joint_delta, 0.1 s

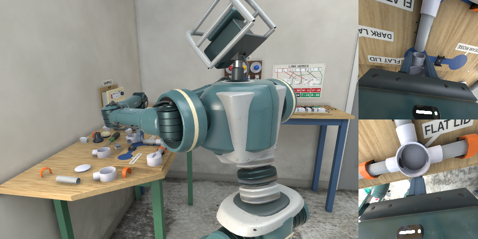R joints 96 13 -102 93 -85 79 -146, 428 10 880, 0 0 -100, 72 -69 0, 0. L joints 85 20 -82 64 -97 101 90, 556 141 896, -10 10 -99, -72 68 14, 29. Torso joints 338. Base. Camera -450 519 1277, 82 -51 -26, -53 -84 -4

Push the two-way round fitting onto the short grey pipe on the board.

L490501496498494487496471 B500500500
